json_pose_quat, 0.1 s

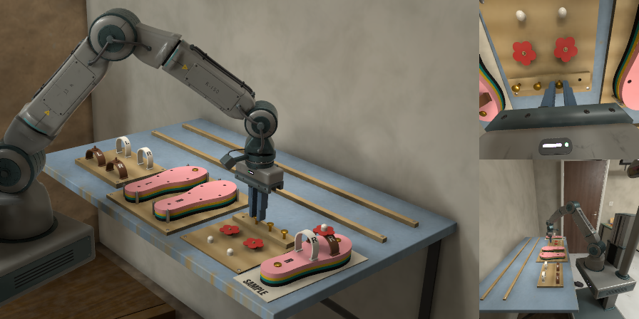R 368 -453 43, 0 0 -100, 21 98 0, 15. Base. Camera -775 -1236 719, 75 55 -37, 60 -80 3
{"arm": {"position": [0.368, -0.453, 0.043], "rotation": [0.001, -0.106, -0.994, -0.001], "gripper": 0.015}, "base": [0.000, 0.000, 0.000]}

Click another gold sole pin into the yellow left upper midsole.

{"arm": {"position": [0.367, -0.451, 0.056], "rotation": [0.000, -0.107, -0.994, -0.001], "gripper": 0.000}}
